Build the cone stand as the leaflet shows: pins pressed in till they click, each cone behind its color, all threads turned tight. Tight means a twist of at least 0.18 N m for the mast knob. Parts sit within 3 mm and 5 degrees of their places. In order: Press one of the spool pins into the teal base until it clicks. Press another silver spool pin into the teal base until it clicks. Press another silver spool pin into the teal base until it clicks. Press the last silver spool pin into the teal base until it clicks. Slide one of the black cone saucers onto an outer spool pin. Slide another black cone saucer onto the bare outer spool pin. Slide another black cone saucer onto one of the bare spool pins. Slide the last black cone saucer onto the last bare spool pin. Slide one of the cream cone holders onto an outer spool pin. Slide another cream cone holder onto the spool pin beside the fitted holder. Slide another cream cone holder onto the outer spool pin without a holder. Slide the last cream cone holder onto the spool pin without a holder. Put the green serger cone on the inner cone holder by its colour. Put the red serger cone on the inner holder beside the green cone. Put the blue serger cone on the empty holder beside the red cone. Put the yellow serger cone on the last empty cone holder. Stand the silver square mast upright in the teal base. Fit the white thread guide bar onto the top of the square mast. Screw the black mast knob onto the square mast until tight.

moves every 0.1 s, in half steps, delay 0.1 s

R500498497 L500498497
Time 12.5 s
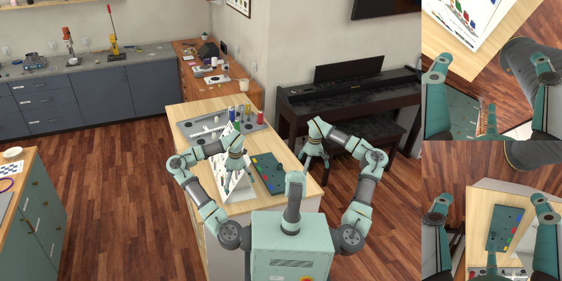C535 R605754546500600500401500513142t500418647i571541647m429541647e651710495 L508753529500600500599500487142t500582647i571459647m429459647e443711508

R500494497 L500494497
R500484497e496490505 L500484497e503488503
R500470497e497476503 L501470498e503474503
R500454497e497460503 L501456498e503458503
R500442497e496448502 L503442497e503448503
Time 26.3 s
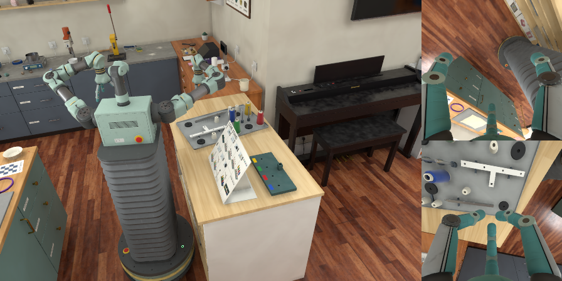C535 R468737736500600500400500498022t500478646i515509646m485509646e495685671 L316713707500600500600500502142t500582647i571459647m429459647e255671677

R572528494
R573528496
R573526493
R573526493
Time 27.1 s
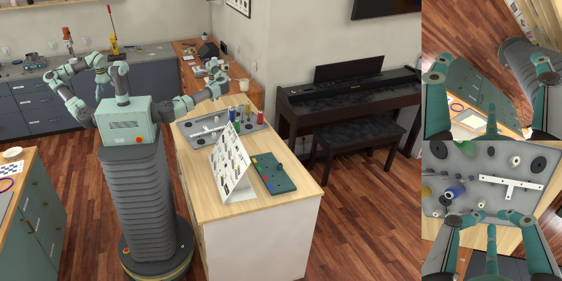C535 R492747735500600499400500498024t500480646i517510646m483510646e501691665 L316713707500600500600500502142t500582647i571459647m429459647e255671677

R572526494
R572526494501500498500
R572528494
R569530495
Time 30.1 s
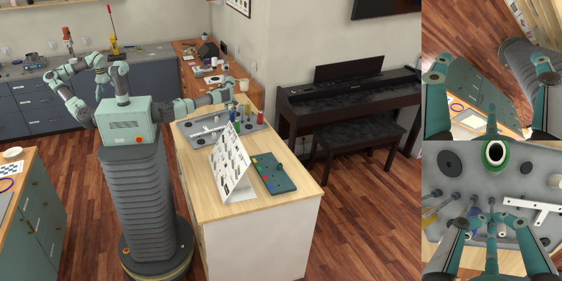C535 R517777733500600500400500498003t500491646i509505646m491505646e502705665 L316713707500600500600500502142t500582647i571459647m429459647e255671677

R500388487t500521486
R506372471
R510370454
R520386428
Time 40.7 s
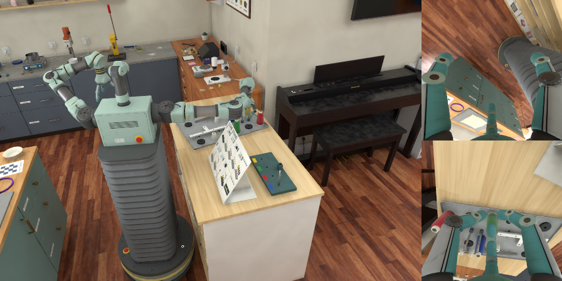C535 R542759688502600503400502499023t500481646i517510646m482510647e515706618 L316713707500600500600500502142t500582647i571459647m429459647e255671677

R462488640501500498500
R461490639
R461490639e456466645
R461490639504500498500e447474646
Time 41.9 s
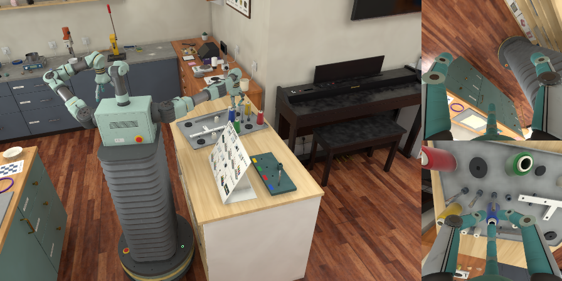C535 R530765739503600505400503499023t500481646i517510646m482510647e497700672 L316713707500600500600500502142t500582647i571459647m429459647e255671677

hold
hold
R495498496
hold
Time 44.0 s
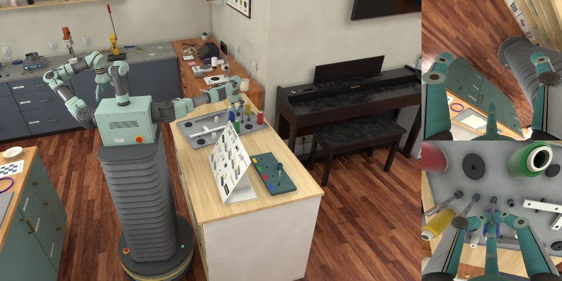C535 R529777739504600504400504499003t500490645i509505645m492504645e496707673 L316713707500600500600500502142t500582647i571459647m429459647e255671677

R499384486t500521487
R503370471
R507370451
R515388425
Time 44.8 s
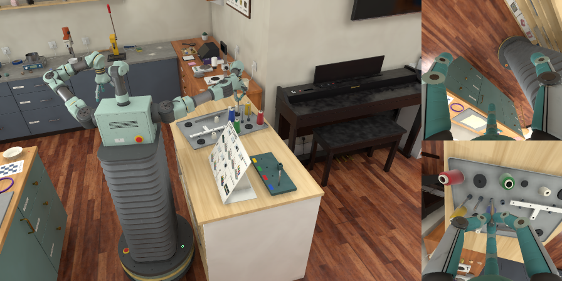C535 R533746724504600505400504499003t500490645i509505645m492504645e506692655 L316713707500600500600500502142t500582647i571459647m429459647e255671677

R533504356496500502500
R532510358
R533514359
R533514359
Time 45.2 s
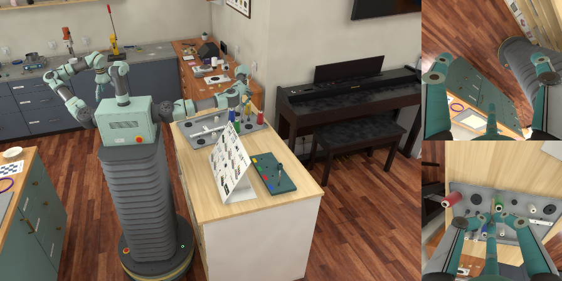C535 R539745702504600504400504499003t500490645i509505645m492504645e513698634 L316713707500600500600500502142t500582647i571459647m429459647e255671677

R535516357499500502500
R533516356i474484478m527487478
R535516357499500502500e494530394
R535516357e490514396
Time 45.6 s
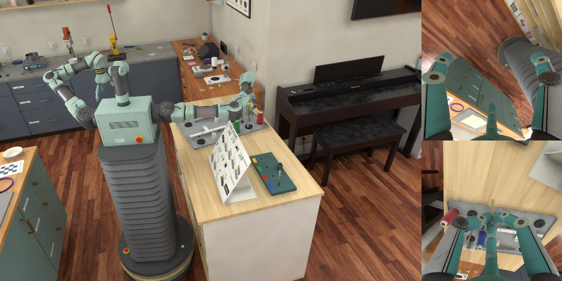C535 R545748679503600503400503498003t500490645i509505645m492504645e515708615 L316713707500600500600500502142t500582647i571459647m429459647e255671677

R536514356497500500500e486496395
R536512356497500500500e481482397
R536510356e478478401
R536510356497500500500
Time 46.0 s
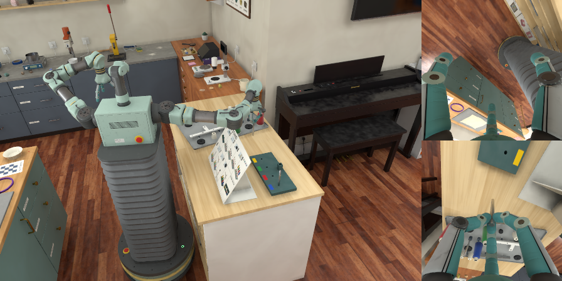C535 R551752657502600503400502498003t500490645i509505645m492504645e512710597 L316713707500600500600500502142t500582647i571459647m429459647e255671677

R535510357
R535514357
R535514357499500502500
R535514357e471502440
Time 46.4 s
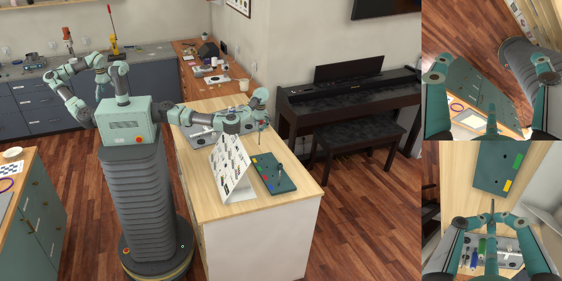C535 R556754634502600502400502498003t500490645i509505645m492504645e508707583 L316713707500600500600500502142t500582647i571459647m429459647e255671677

R536514356
R535516357497500500500
R535518357
R532516363
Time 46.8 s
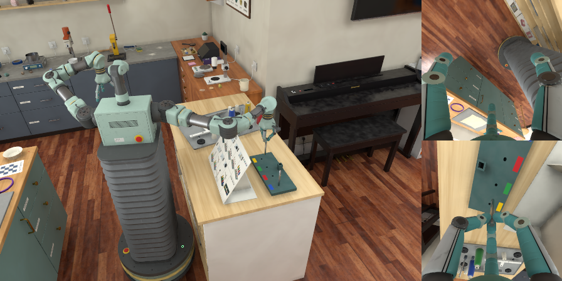C535 R562757612501600501400501498003t500490645i509505645m492504645e503707573 L316713707500600500600500502142t500582647i571459647m429459647e254671677

R531518375e488504480
R524532398
R517548426
R508556455
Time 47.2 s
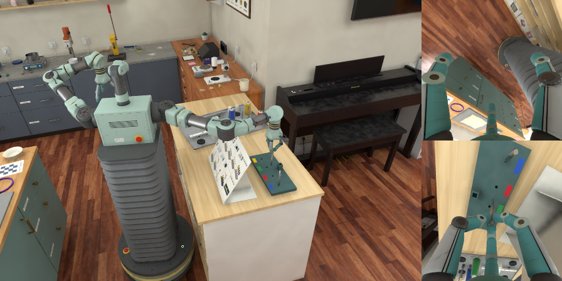C535 R568761592501600500400501498003t500490645i509505645m492504645e501707569 L316713707500600500600500502142t500582647i571459647m429459647e255671677

R503556477
R500540490i474483478m528488478
hold
hold
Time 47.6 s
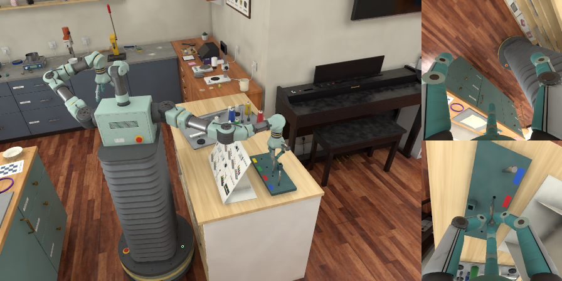C535 R569770586501600500400501498003t500490645i509505645m492504645e500712569 L316713707500600500600500502142t500582647i571459647m429459647e255671677

hold
hold
hold
R495502493
R492506491
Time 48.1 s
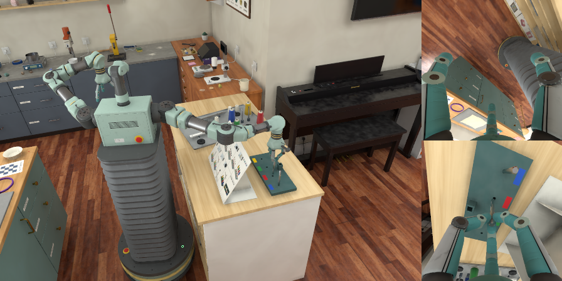C535 R569771586501600500400501498003t500490645i509505645m492504645e500712569 L316713707500600500600500502142t500582647i571459647m429459647e255671677

R490506490
hold
R495500496
hold
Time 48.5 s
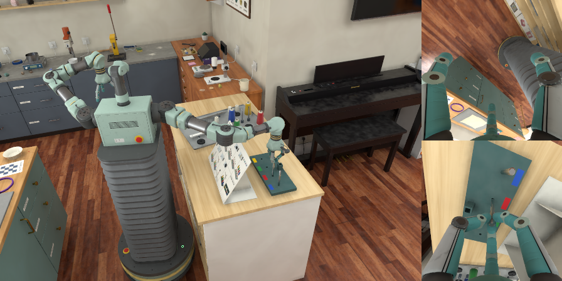C535 R568772585501600500400501498003t500490645i509505645m492504645e499713568 L316713707500600500600500502142t500582647i571459647m429459647e255671677

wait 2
R498502499
R498508499
R497514497
R496516499
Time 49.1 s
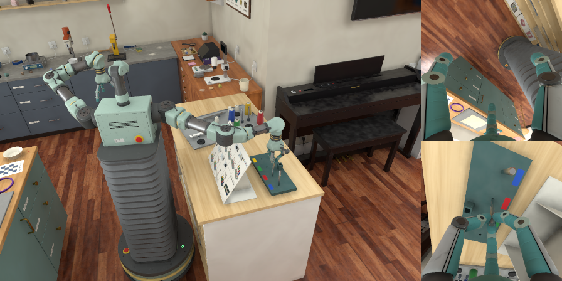C535 R568773585501600500400501498003t500490645i509505646m492504645e499714568 L316713707500600500600500502142t500582647i571459647m429459647e255671677

R494520498
R494524498
R495528496
R495528496
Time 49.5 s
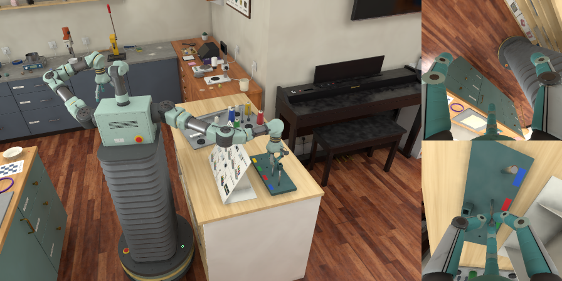C535 R568776585501600500400501498003t500490645i509505645m492504645e499716568 L316713707500600500600500502142t500582647i571459647m429459647e255671677

R497526497
R498520496500500503500
Ri473485479m526485479
hold
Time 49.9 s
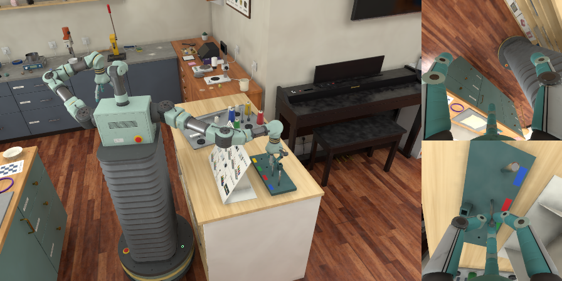C535 R567777585502600500400502498003t500491645i509505645m493504645e499717568 L315713707500600500600500502142t500582647i571459647m429459647e255671677

hold
hold
R504506495t500511494i485491491m514492491
R505498494t500499500i500499500m501500500
R504496495t500499500i501500500m499501500
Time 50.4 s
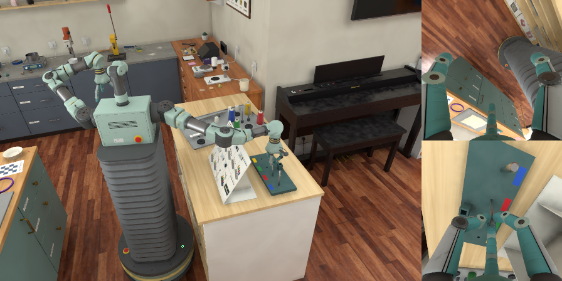C535 R567777585501600500400501498004t500490645i509506645m492504645e499716568 L315713707500600500600500502142t500582647i571459647m429459647e255671677

Rt500498500i502501500m498501500
Rt500497500i502502500m498501500
R497492497t500494500i505503500m494503500e502504501
R497474497t500494501i505503501m494504501e503492500
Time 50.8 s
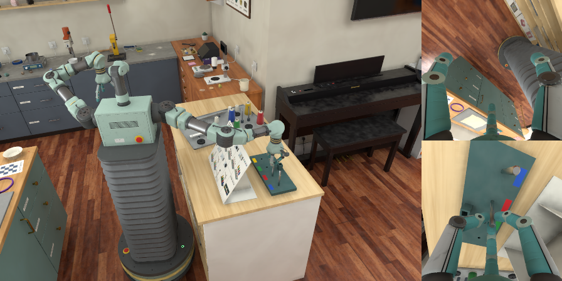C535 R568777585500600500400500498011t500487645i512507646m489506645e499716569 L317713707500600500600500502142t500582647i571459647m429459647e255671677

R499454502t500495501e503480500
R500442513m497502501
R501442530
R504460555i501500500
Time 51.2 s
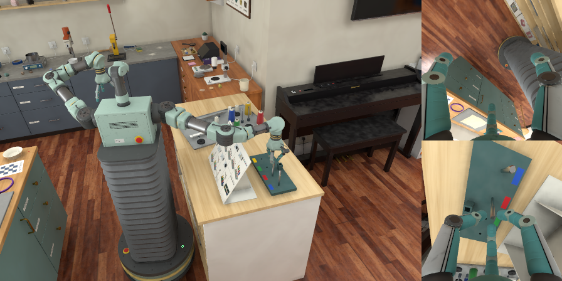C535 R568771586500600500400500498022t500481646i516510647m484509646e500713568 L316713707500600500600500502142t500582647i571459647m429459647e255671677

R507484576
R508512584
R506534578
R504546555e516536537
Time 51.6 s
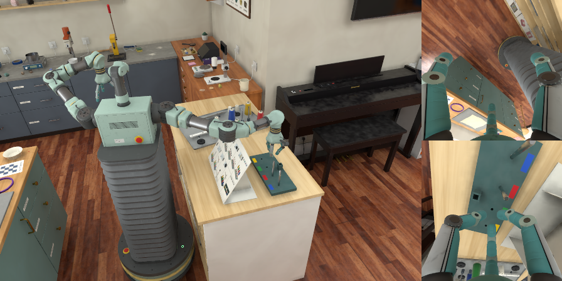C535 R569770599500600500400500498023t500480646i517510647m483510646e503712575 L316713707500600500600500502142t500582647i571459647m429459647e255671677

R502548533
R499536514
hold
hold
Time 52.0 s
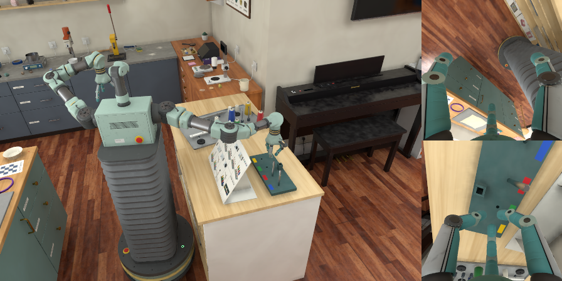C535 R570776604500600500400500498023t500480646i517510647m483510646e504716577 L316713707500600500600500502142t500582647i571459647m429459647e255671677

hold
hold
hold
B504501500
B512502501
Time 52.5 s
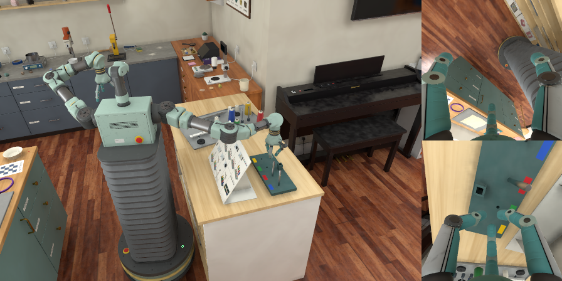C535 R570777604500600500400500498023t500480646i517510647m483510646e504717578 L316713707500600500600500502142t500582647i571459647m429459647e255671677

B521504501
B529506502
B536507502
R496494507 B543508503
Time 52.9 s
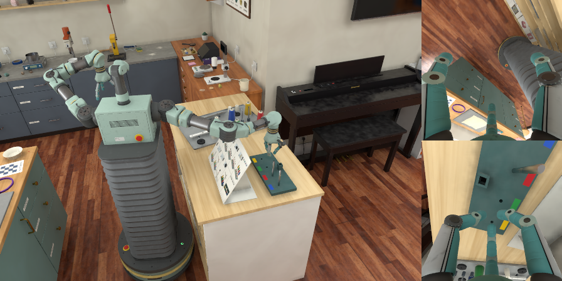C535 R568777611500600501400500498023t500480646i517510647m483510646e503717586 L314712713500600500600500502142t500582647i571459647m429459647e253671685

B549510503
B553511503
B556511503
B558511503
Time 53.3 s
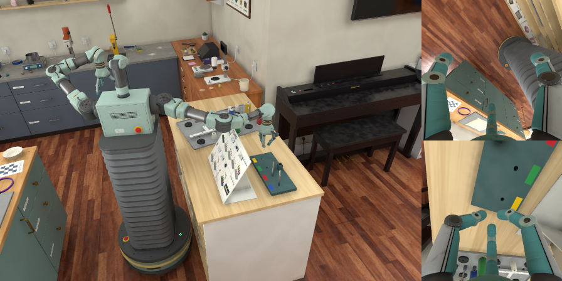C535 R563777638500600500400500497023t500480646i517510647m483510646e497717614 L308713738500600500600500503142t500582647i571459647m429459647e246671710

B560512503
B559512504
B557511504
B555511503
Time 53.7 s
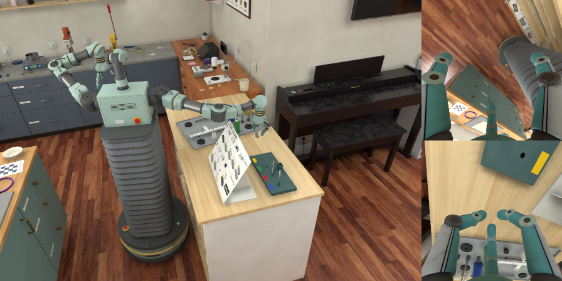C535 R558777663500600500400500496023t500480646i517510647m483510646e493717635 L302713760500600500600500504142t500582647i571459647m429459647e241671729

B551510503
B545509503
B539508502
B532506502
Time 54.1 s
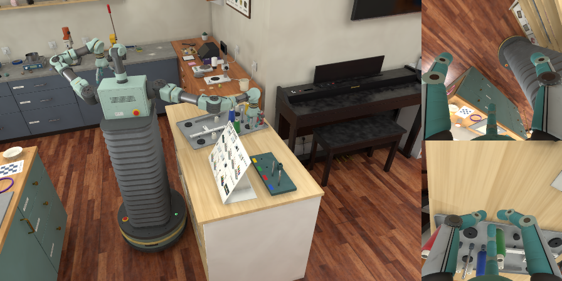C535 R552777687500600500400500495023t500480646i517510647m483510646e488717658 L295713782500600500600500505142t500582647i571459647m429459647e235671749

B524505502
B515503501
B507501500
hold
